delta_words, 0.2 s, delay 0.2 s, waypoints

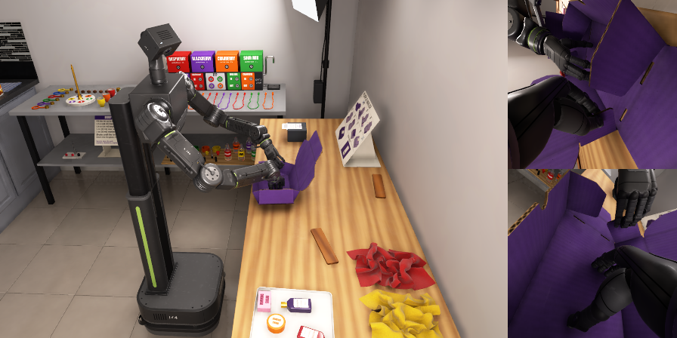R 63 1024 1525, 1 100 2, 31 -2 95, 79, tips 14 -5 103, 18 86 105, 3 86 105, -11 85 102, -23 85 87. L 98 980 1678, 62 79 0, 0 0 100, 0, tips 13 -34 104, 18 -45 105, 3 -45 106, -10 -44 102, -24 -41 92. Base. Camera 1037, -2 51 86, 100 3 0

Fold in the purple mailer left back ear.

R down 14 near 2 tipnear 1 tipleft 1 close 3t494503500i500500500m500499502r500500500l500500500 L left 16 down 19 tipleft 1 open 1t507472485i499511496m500508496r500505498l501501500 B500500499
